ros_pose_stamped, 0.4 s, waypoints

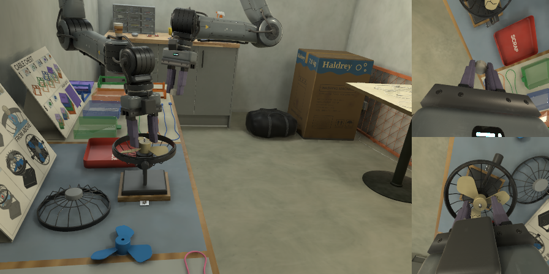R 419 21 148, 12 8 -99, 58 -81 0, 49. L 231 107 239, 17 -10 -98, -49 -87 0, 26. Base. Camera 1273 64 514, -92 13 -38, 11 99 7
right_pose: {position: {x: 0.4189, y: 0.0215, z: 0.1477}, orientation: {x: -0.949, y: -0.305, z: -0.072, w: 0.021}}
right_gripper: {position: 0.0491}
left_pose: {position: {x: 0.2311, y: 0.1066, z: 0.2386}, orientation: {x: 0.963, y: -0.250, z: 0.096, w: 0.026}}
left_gripper: {position: 0.0256}
base: {forward: 0.0000, left: 0.0000, turn_left: 0.000}

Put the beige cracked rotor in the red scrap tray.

right_pose: {position: {x: 0.4189, y: 0.0214, z: 0.1477}, orientation: {x: -0.949, y: -0.306, z: -0.073, w: 0.021}}
right_gripper: {position: 0.0007}
left_pose: {position: {x: 0.2312, y: 0.1069, z: 0.2387}, orientation: {x: 0.963, y: -0.250, z: 0.096, w: 0.026}}
left_gripper: {position: 0.0005}
